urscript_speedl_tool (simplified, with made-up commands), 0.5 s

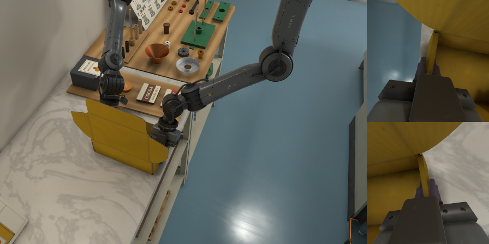R -248 1050 826, -20 87 -46, -92 -1 40, 13. L -32 1052 735, -19 87 -45, -92 0 40, 14. Base. Camera 1078, 4 75 66, 100 -5 0

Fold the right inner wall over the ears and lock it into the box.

right: speedl(in_tool([0.022, 0.003, -0.030, 0.00, -0.04, 0.00]), a=5)
right: rq_move(76)
left: speedl(in_tool([0.020, 0.001, -0.029, 0.00, -0.03, -0.01]), a=5)
left: rq_move(86)
set_base([0.000, 0.000, 0.000])
